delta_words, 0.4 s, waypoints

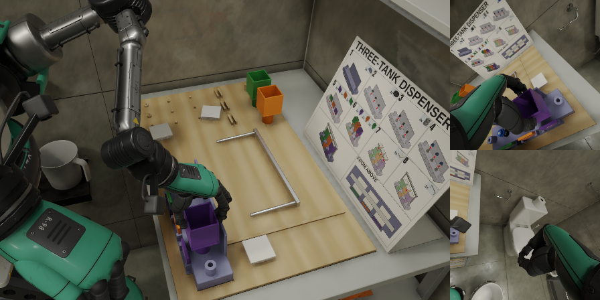R -131 407 213, 0 100 1, 95 1 -31, 0, tips 15 37 123, 17 49 125, 7 44 68, -10 41 61, -22 40 55. L -42 595 452, 0 100 -1, -95 0 -32, 50, tips 15 -13 124, 24 -79 125, 6 -79 125, -10 -43 55, -22 -42 51. Base. Camera 729, 0 68 73, 100 0 0

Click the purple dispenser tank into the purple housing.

R up 1t500503499i500502500m500500500r500500500l500500500 L right 0 tipaway 0 open 8t500504500i500495500m500495500r500500500l501501500 B500500500
